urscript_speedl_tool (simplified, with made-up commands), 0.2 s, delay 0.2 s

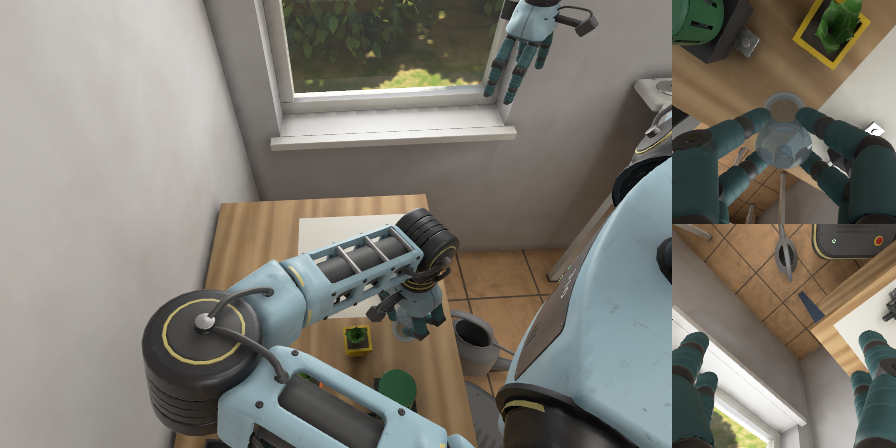R 306 441 671, 0 100 0, -63 0 -78, 112, tips 19 -66 131, 19 66 131, -19 66 131, -19 -66 131. L 96 661 309, 0 100 0, -61 0 79, 18, tips 20 16 129, 19 -18 130, -19 -18 130, -19 17 130. Base. Camera 1555, -3 79 61, 100 4 0

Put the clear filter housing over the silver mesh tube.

right: speedl(in_tool([0.000, 0.000, 0.000, 0.00, 0.00, 0.00]), a=5)
right: rq_move(0)
right: set_thumb([0.000, 0.000, 0.000])
right: set_index([0.000, 0.000, 0.000])
right: set_middle([0.000, 0.000, 0.000])
right: set_ring([0.000, 0.000, 0.000])
left: speedl(in_tool([-0.115, 0.120, -0.141, -0.01, 0.00, -0.52]), a=5)
left: rq_move(249)
left: set_thumb([0.000, 0.000, -0.005])
left: set_index([0.000, 0.000, 0.000])
left: set_middle([0.000, 0.000, 0.000])
left: set_ring([0.000, 0.000, 0.000])
set_base([0.000, 0.000, 0.00])
